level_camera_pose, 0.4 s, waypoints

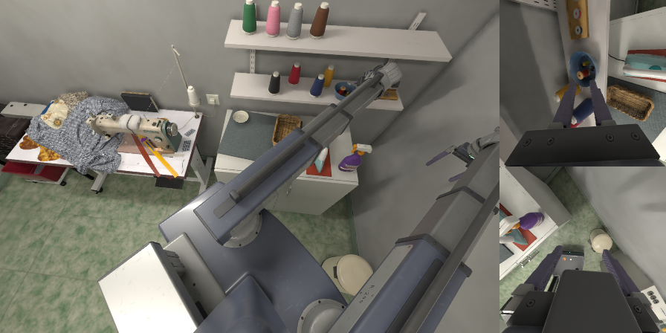R 748 681 339, 0 100 0, 64 0 -77, 80. L 489 622 741, 7 75 66, -7 66 -75, 27. Camera 1052, 0 88 47, 100 0 0
R687670335500600500564500423080 L622655435507575566493566425027

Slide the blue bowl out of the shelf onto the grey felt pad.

R687682335 L622667435507575566493566426027
